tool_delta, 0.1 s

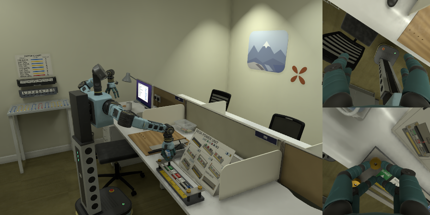R 33 831 1535, 0 100 1, 92 0 -40, 18, tips 18 -18 131, 19 16 131, -19 6 128, -19 -5 128. L -487 545 2270, 0 100 1, 83 1 -56, 112, tips 19 66 131, 19 -66 131, -19 -66 131, -19 66 131. Base. Camera 1672, -1 28 96, 100 2 0

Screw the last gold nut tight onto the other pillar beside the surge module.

R504487501500500579485t500513496i500481492m500492496r500507496 L500500500 B500500500
